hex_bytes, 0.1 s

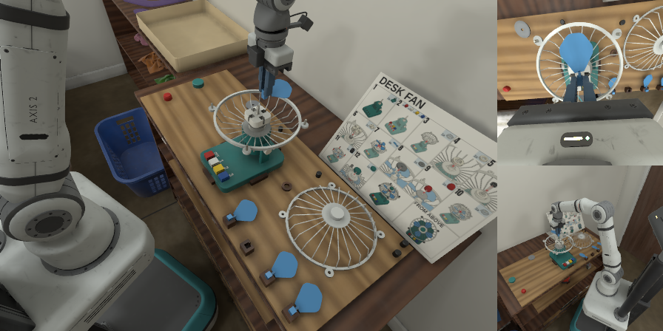R 56 408 574, 0 100 0, 54 0 -84, 11. Base. Camera 674, 2 78 63, 100 -3 0

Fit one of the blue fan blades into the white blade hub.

80A7FD88A800800800FFF800800800
